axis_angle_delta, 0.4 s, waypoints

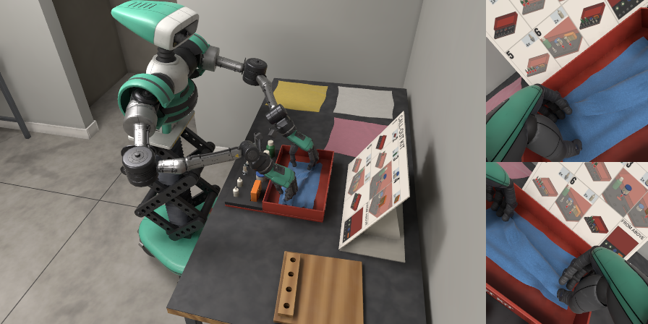R 560 -297 60, 1 9 -100, 99 12 2, 5, tips 15 37 124, 21 57 125, 4 57 125, -12 57 122, -27 59 109. L 597 -109 30, 4 -9 -99, -99 10 -5, 42, tips 15 -17 125, 21 -73 125, 4 -73 125, -13 -74 122, -27 -76 109. Base. Camera 722 -1254 975, -23 74 -63, 96 26 -5

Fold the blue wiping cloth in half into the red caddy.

right position: 0.1 0.0 0.0; gripper: 0.5; thumb: 0.0 0.0 0.0; index: 0.0 0.0 0.0; middle: 0.0 0.0 0.0; ring: 0.0 0.0 0.0; little: 0.0 0.0 0.0
left position: 0.3 0.0 -0.4; rotation: 0.54 0.84 0.00 0.7; gripper: 5.5; thumb: 0.0 0.9 -0.1; index: 0.0 -0.5 0.0; middle: 0.0 -0.5 0.0; ring: 0.0 -0.4 0.0; little: 0.0 -0.5 0.0
base: 0.0 0.0 0.0
